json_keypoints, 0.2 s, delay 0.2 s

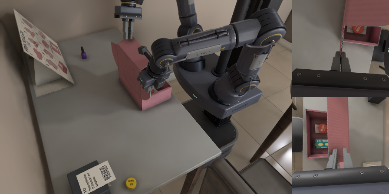R 458 -147 279, 26 38 -89, 95 9 31, 13. L 489 105 192, 4 -31 -95, -100 -9 -2, 2. Base. Camera 784 627 800, -32 -59 -74, -88 47 1
{"right": {"points": [427.5, -192.0, 385.7, 442.6, -148.4, 273.7, 474.0, -145.3, 284.1]}, "left": {"points": [483.3, 141.3, 305.9, 477.7, 103.5, 191.6, 499.6, 105.6, 191.9]}, "base": [0.0, 0.0, 0.000]}

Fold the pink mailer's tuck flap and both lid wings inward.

{"right": {"points": [475.3, -283.3, 371.9, 462.7, -246.5, 255.1, 516.8, -241.3, 263.9]}, "left": {"points": [455.0, 137.8, 304.3, 464.6, 101.7, 189.9, 484.3, 103.6, 192.7]}, "base": [0.2, 0.0, 0.000]}
